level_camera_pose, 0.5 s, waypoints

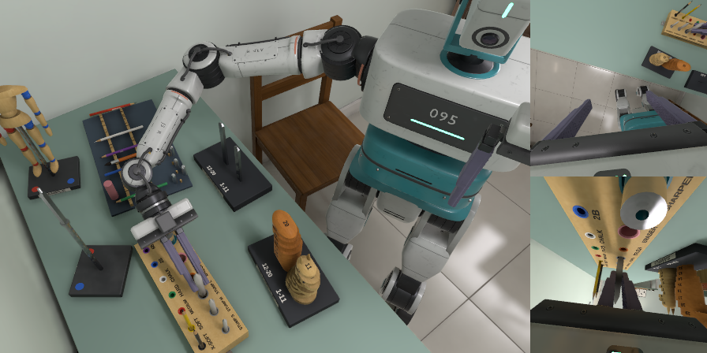R -138 794 324, 51 49 -71, 81 0 58, 14. L 330 466 283, 0 100 0, -86 0 51, 128. Base. Camera 884, 0 80 60, 100 0 0
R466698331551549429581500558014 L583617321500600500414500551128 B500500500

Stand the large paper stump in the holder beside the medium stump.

R466704331551549429581500558024
